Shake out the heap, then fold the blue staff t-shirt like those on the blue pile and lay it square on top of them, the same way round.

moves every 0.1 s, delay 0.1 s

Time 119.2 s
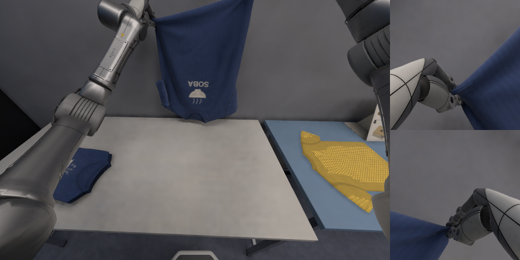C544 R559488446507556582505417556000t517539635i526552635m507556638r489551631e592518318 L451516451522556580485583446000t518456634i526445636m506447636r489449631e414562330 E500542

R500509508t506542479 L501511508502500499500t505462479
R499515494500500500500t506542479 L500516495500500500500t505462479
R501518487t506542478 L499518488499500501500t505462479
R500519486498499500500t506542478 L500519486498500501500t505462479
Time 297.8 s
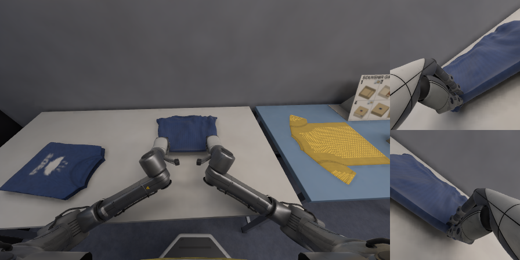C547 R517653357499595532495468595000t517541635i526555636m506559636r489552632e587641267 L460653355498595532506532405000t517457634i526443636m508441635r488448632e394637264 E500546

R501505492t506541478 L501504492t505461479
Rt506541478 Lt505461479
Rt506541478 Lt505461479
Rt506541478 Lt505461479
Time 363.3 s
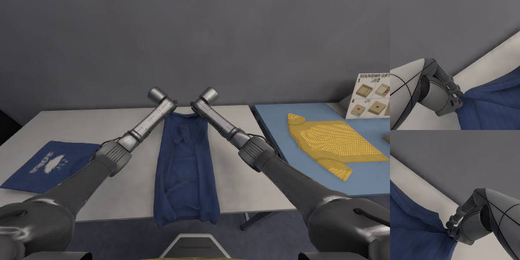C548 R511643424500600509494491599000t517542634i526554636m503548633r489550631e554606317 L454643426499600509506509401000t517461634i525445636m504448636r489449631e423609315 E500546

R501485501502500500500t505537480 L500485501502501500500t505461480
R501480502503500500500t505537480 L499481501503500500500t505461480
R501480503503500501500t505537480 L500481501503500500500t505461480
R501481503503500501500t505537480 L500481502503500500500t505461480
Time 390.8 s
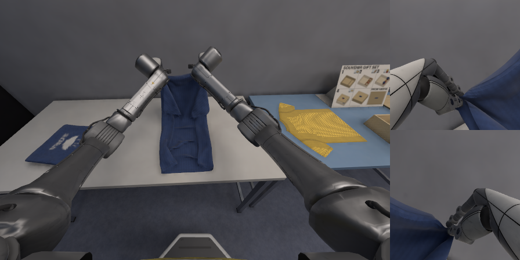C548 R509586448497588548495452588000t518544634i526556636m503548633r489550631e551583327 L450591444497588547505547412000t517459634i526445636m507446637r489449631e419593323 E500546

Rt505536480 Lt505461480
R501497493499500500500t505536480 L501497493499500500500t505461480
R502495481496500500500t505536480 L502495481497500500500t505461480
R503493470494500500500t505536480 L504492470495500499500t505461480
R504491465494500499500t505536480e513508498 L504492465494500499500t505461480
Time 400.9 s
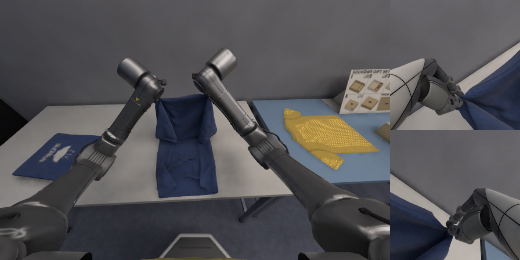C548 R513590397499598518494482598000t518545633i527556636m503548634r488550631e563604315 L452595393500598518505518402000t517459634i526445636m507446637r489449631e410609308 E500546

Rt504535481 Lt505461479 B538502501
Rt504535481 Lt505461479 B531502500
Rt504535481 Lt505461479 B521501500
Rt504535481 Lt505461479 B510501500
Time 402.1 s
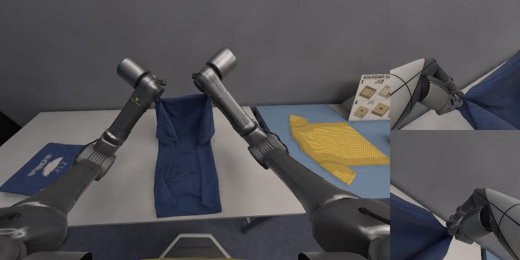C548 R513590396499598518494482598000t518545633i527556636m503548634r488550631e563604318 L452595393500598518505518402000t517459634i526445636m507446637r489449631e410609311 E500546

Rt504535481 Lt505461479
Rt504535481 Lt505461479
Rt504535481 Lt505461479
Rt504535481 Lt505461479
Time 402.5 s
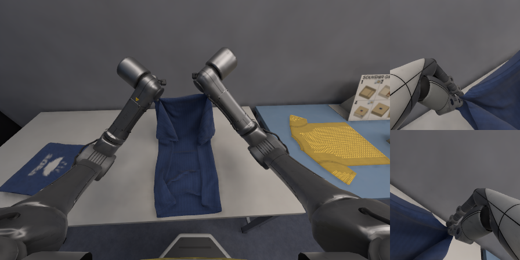C548 R513590396499598518494482598000t518545633i527556636m503548634r489550631e563604318 L452595393500598518505518402000t517459634i526445636m507446637r489449631e410609311 E500546

Rt504535481 Lt505461479
Rt504535481 Lt505461479
Rt504535481 Lt505461479
Rt504535481 Lt505461479
Rt504535481 Lt505461479
Rt504535481 Lt505461479
Rt504535481 Lt505461479
Rt504535481 Lt505461479
Rt504535481 Lt505461479
Rt504535481 Lt505461479
Rt504535481 Lt505461479
Rt504535481 Lt505461479
Rt504535481 Lt505461479
Rt504535481 Lt505461479
Rt504535481 Lt505461479
Rt504535481 Lt505461479
Rt504535481 Lt505461479
Rt504535481 Lt505461479
Rt504535481 Lt505461479
Rt504535481 Lt505461479
Rt504535481 Lt505461479
Rt504535481 Lt505461479
Rt504535481 Lt505461479
Rt504535481 Lt505461479
Rt504535481 Lt505461479
Rt504535481 Lt505461479
Rt504535481 Lt505461479
R500503502t504535481 L500503501t505461479
R500514509502500500500t504535481 L500512508502500500500t505461479
R500523516503500500500t504535481 L500521515503500500500t505461479
R500527520503500500500t504535481 L500526517503500501500t505461480
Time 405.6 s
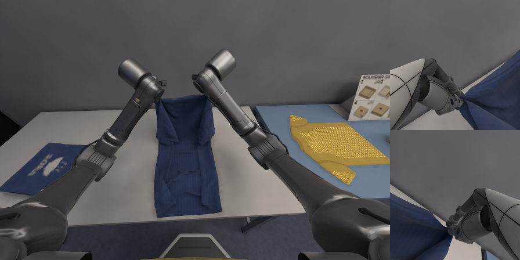C548 R513592398499598519494481598000t518545633i527557636m503548634r488550631e563605318 L452597395500598519506519402000t517459634i526445636m507446637r489449631e410610311 E500546

R499527520503500501500t504535481 L500526517503500501500t505461480
R499527519504500501500t504535481 L500525516504500500500t505461479
R500526519504500501500t504534481 L500525516504500500500t505461479
R500526519504500500500t504534481 L500525517504500500500t505461479
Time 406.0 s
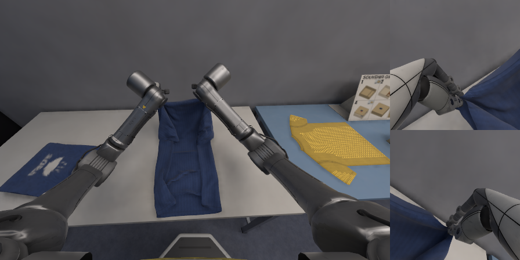C548 R513604407499597522494478597000t518545633i527557636m503548634r488550631e563608315 L452608402499597522505523403000t517459634i526445636m507446637r489449631e410614307 E500546

R500527519504501500500t504535481 L499525517504500500500t505461479
R499528519504501501500t504535481 L499526517504500500500t505461480
R499527519504500501500t504535481 L499525517504500500500t505461479
R499526519504500501500t504534481e498500500 L500525516504500500500t505461479
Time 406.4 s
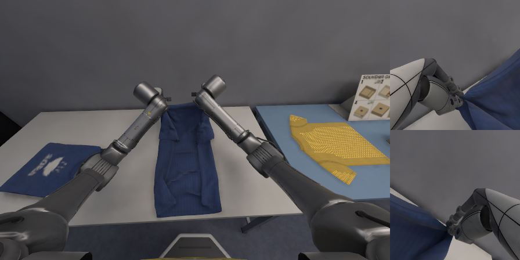C548 R513616416499596526495474596000t518545633i527557636m503548634r488550631e562611313 L451619410499596527505527404000t517459634i526445636m507446637r489449631e411617305 E500546

R499526519505500500500t504534481e503495503 L500524516504500500500t505461479
R500526519505500500500t504534481e502494504 L500524517504500501500t505461479
R500526519505500501500t504535481e495497503 L500523517505500501500t505461479
R500526519505500501500t504535481 L499523517505500500500t505461479
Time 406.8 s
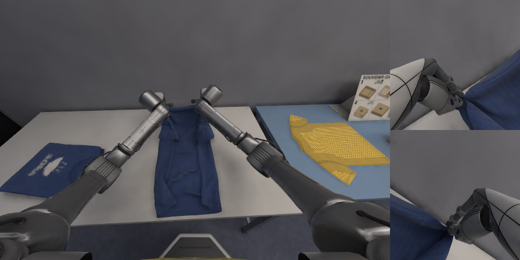C548 R512626424499595531495469595000t518545633i527557636m503548634r488550631e562610314 L451628417498595531506531405000t517459634i525445636m507446637r489449631e414619304 E500546

R498525519505500501500t504535481 L499523517505501500500t505461479
R498524519505500501500t504534481 L499523517505501500500t505461479
R499525519505500501500t504534481 L499523517505500500500t505461479
R499525519505500500500t504535481 L500523517505500500500t505461480
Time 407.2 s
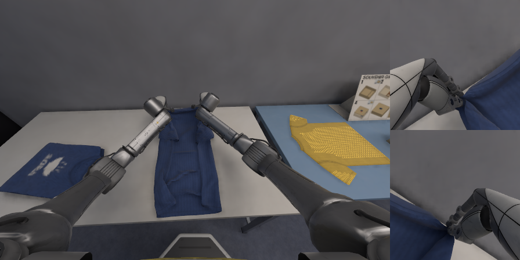C548 R512637433498593536495464593000t518545633i527557636m503548634r488550631e557609314 L450638425498593536505536407000t517459634i525445636m507446637r489449631e417620304 E500546

R500524516505500500500t504535481 L500521514505500500500t505461480
R500519507t504535481 L500518508t505461479
R500516500t504535481 L501516501t505461479
R500514498t504534481 L501514498t505461479e505500501
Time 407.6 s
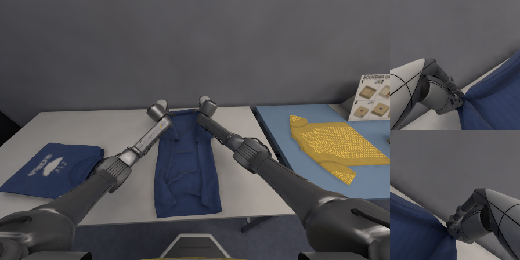C548 R511648440498591541495459591000t518545633i527557636m503548634r488550631e549607315 L450648432498591541505541409000t517459634i526445636m507446637r489449631e423620305 E500546

R500514498t504534481 L500514498t505461480e505500501
R501514498t504534481 L500515499t505461480e507500502
R501512498t504535481 L501513499t505461480
R501506497t504534481 Lt505461479
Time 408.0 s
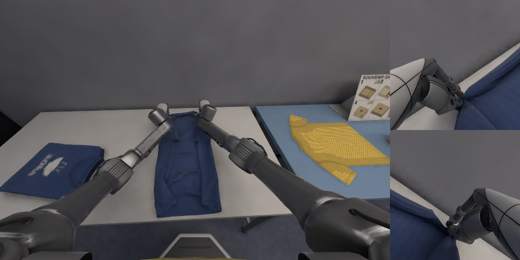C548 R511656441498591542495458591000t518545633i527557636m503548633r489550631e545607316 L450656432498591542505542409000t517459634i526445636m507446637r489449631e424621305 E500546

Rt504534481 L500501498t505461480
Rt504534481 Lt505461480
Rt504534481 Lt505461480
Rt504534481 Lt505461480
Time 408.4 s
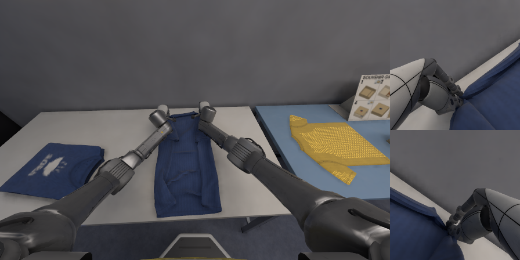C548 R511658441498591542495458591000t518545633i527557636m503548634r489550631e543606316 L450658432498591542505542409000t517459634i526445636m507446637r489449631e425622304 E500546

Rt504534481 Lt505461480
R502497497t504534481 Lt505461480
Rt504534481 Lt505461480
Rt504534481 Lt505461480
Rt504534481 Lt505461480
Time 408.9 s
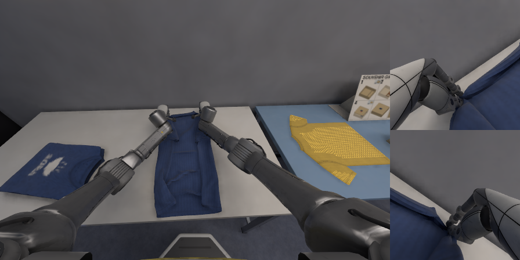C548 R511658441498591542495458591000t518545633i527557636m503548634r489550631e544607315 L450658432498591542505542409000t517459634i526445636m507446637r489449631e425622304 E500546

Rt504534481 Lt505461480
Rt504534482 Lt505461480
Rt502525487i494481491m502498497r500506501 Lt503470486i495517492m498508494r500495501
Rt499503497i498501498m502512501r500514502 Lt500494496i499497499m499491498r500484501
Rt497482501i500517500m502526503r499527502 Lt497515500i499481500m499482499r500472502
Rt496475501i498520499m502526502r500519500 Lt497521501i497477500m500480500r500481500
Rt496475502i499520499m502519500 Lt496524501i498478499m500483500r500491498
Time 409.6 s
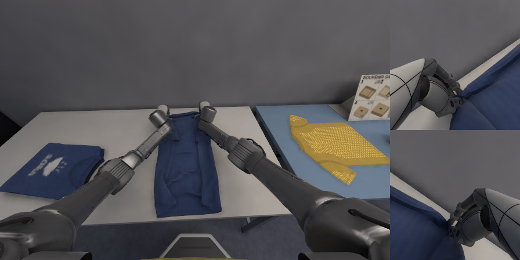C548 R511658441498591542495458591010t517539633i526565636m505566636r488569633e544607315 L450658432498591542505542409012t516463633i526435636m506434635r489428633e425622304 E500546

Ri498510499m501509499r501507499 Lt497517500i499490499m500490500r500496498
R501498497t498491501i499503500m500503500 Lt498514500i500497500m500496500
Rt499493501 Lt498512500i500501500m500499500
R501500498i500499500
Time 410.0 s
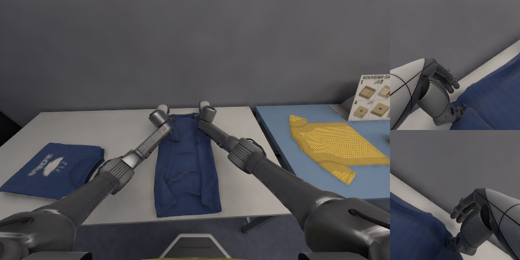C548 R511657441498591542495458590039t514524633i525580635m507579635r489578632e544607316 L450657433498591542505542409039t514475633i525420635m506421635r489422631e424621305 E500546

Rt499494501 Lt498511501i500501500
hold
hold
Lt498509502
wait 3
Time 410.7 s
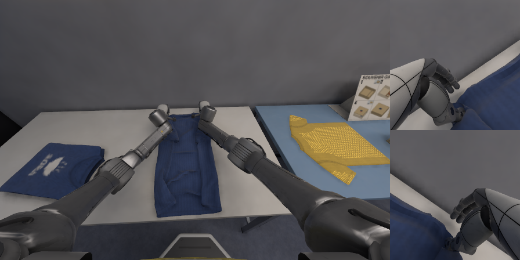C548 R511657441498591542495458591040t514523634i525579635m506579635r489580632e544607316 L450657433498591542505542409041t514478634i525421635m506421635r489421631e424621305 E500546

Lt498509501
hold
Lt499508501
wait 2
R501495497499500500500 L500497499499500500500
R502489496498500500500 L499491498
R502484496498499500500t499497500 L499486498499500500500
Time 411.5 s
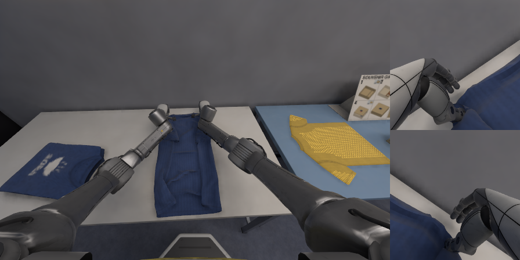C548 R511656441498591541495459591043t513519635i525579635m506579635r489580632e544607316 L450656432498591541505541409044t513481635i525421635m506421635r489421631e424621305 E500546

R501482496498499500500t500502500 L500483497498500500500
R501482495498500500500t501504500 L500481497498500500500t501496500
R501483494497499500500t501505500 L500483495498500500500t501493499
R505485487496495499500 L498486488496505500500t501493499
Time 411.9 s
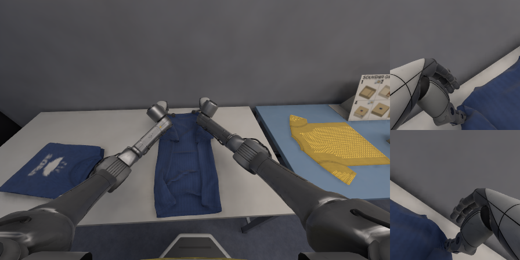C548 R511649439497592538495462592042t514520635i525579635m506579635r489580632e549608315 L450650431498592538505539408046t513483635i525421635m506421635r489421631e422620306 E500546

R509487478496490498500e536506497 L496487480495511501500
R511488472495487498500e543506496 L494487476495514501500
R511488471494486498500e541501496 L495487474494514501500t500499500
R510488472494485498500 L495488474494514501500
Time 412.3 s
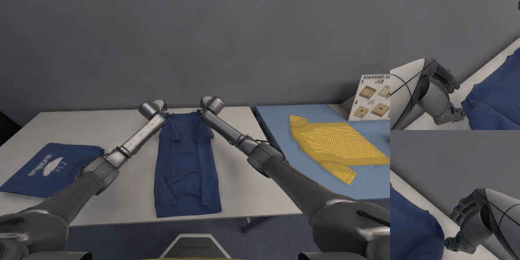C548 R515644430495595532480468593040t514523635i525579635m506579635r489580632e563610313 L448645423502595533490533406041t514478634i525421635m506421635r489421631e411618303 E500546

R510488472494485498500 L494488475494514501500
R510488472494486499500 L494488475494514501500
R510488472494486499500 L495488475494514501500
R510488472493486498500 L495488475493514501500
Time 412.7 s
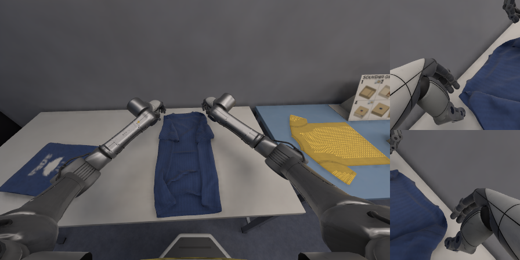C548 R518640418492597524461475589040t514523635i525579635m506579635r489580632e579610311 L446640413505597525471525408040t514478634i525421635m506421635r489421631e397614300 E500546

R510488472493486498500 L494488475493515501500
R509488473494486498500 L494488475494515501500
R509489475494486499500 L495488476494513501500
R506492484496491499500 L497492484496508500500e486484501
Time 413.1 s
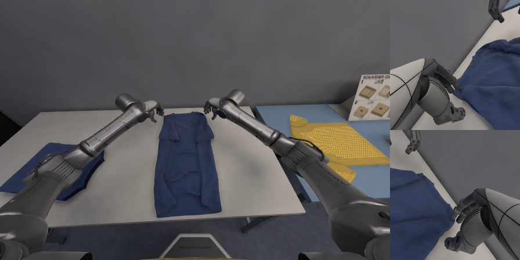C548 R522635406492599514443484580040t514523635i525579635m506579635r489580632e592605310 L443636402507599515452517414040t514478634i525421635m506421635r489421631e385607298 E500546

R503496494498497500500
R501499499 L500499499499501500500
hold
hold
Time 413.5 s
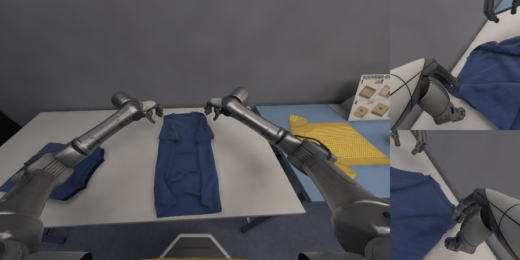C548 R523634404491599511439486578040t514523635i525579635m506579635r489580632e596602309 L443635400507599512448514416040t514478634i525421635m506421635r489421631e381603298 E500546

hold
R500499499
L501498499
hold
hold
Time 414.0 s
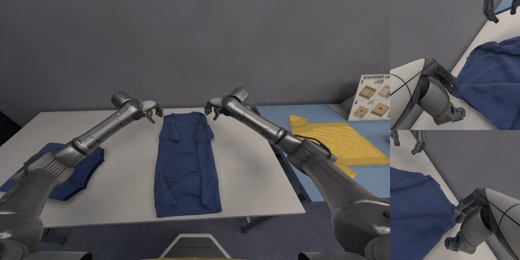C548 R523634404491599511439486578040t514523635i525579635m506579635r489580632e596602310 L443634400507599512448514416040t514478634i525421635m506421635r489421631e381603298 E500546

R500499499
hold
R498500490499496499500 L503500499499503501500
R493503473498489497500 L509503501498508502500
R490505461498484496500 L513505503497511503500
R490506458498482496500 L515505503497513504500
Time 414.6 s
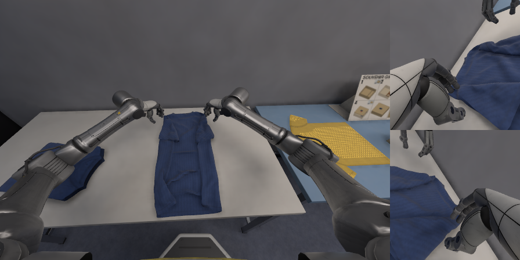C548 R522634401492599510436487575040t514523635i525579635m506579635r489580632e597602309 L444635400507599511445513417040t514478634i525421635m506421635r489421631e382601300 E500546

R489505458497482496500 L515505503497513504500
R488505457496482495500 L514506503497513504500
R488506457496482495500 L514506502496513504500
R488505457497482495500 L515505502496513504500
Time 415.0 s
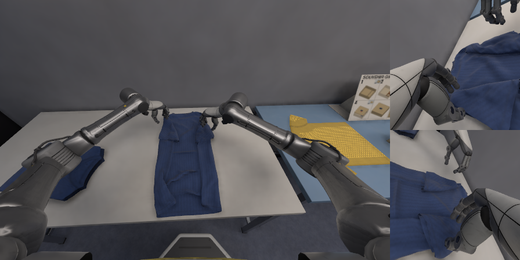C548 R516638382498600505416495554040t514523635i525579635m506579635r489580632e602601306 L450638402502600505428505430040t514478634i525421635m506421635r489421631e387597307 E500546

R489505457496482495500 L515505503497513504500
R489505457496482496500 L515506502497513504500
R488506457496482496500 L514505503497512504500
R488506456497482495500 L514505503496512503500
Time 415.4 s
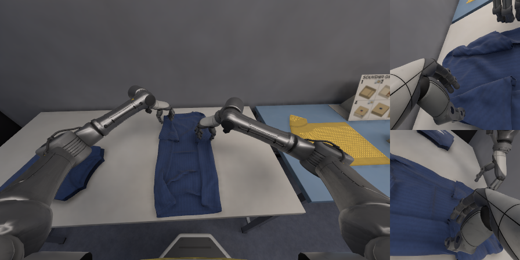C548 R512640364504600501405503531040t514523635i525579635m506579635r489580632e604600306 L456642403496600500416497446040t514478634i525421635m506421635r489421631e394593314 E500546

R489507462497484496500 L512507502497511503500
R492510474498489497500 L509509500498507503500
R494513482499492497500 L507511499499504503500
R495514484499493497500 L505511499500503502500
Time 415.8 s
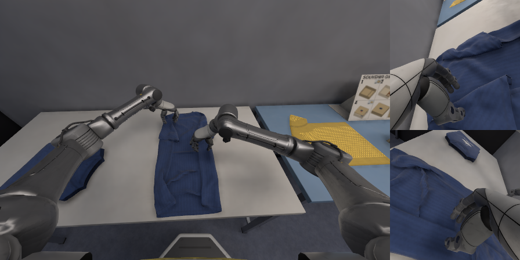C548 R507644349509600500401509510040t514523635i525579635m506579635r489580632e603600306 L461645404491600496409490459040t514478634i525421635m506421635r489421631e403591319 E500546

R496513485499494498500 L506511499500503502500
R496513485500494498500 L505511500499503502500
R497514488500495498500 L505511500499502502500
R498514493 L503513499
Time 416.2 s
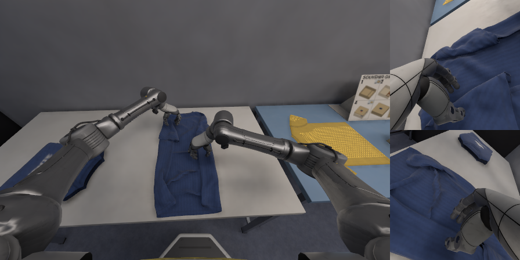C548 R506649344513599500401513501040t514523635i525579635m506579635r489580632e601602306 L463650404489599495408488463040t514478634i525421635m506421635r489421631e408592321 E500546

R499514497 L500514498
R500514499 L499514498
R500511500 L500509498
L500504499
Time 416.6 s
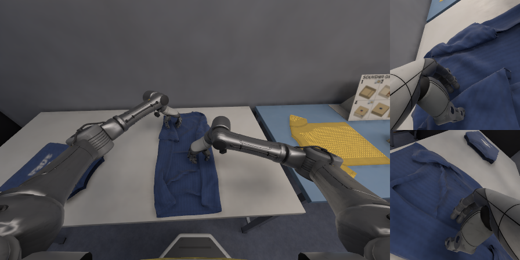C548 R505656342514599500401514498040t514523635i525579635m506579635r489580632e600605304 L463656404487599494408486464040t514478634i525421635m506421635r489421631e410594321 E500546

L500500499
hold
hold
Rt501505500i500497500m500497500r500496500 Lt501497500i500503500m500504500r500503500
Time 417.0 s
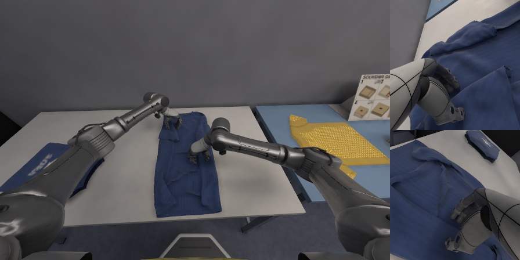C548 R505658342514599500401514498040t514523635i525579635m506579635r489580632e600606304 L463658404487599495408486464040t514478634i525421635m506421635r489421631e411594320 E500546

Rt501506500i500496500m500495500r500494500 Lt501495500i500505500m500505500r500505500
Rt501506500i500496500m500495500 Li500505500m500505500
Rt501506500i500496500m500495500r500494500 Lt501496500i500505500m500505500r500505500
Rt501505500i500496500m500495500r500494500 Lt501496500i500505500m500505500r500505500
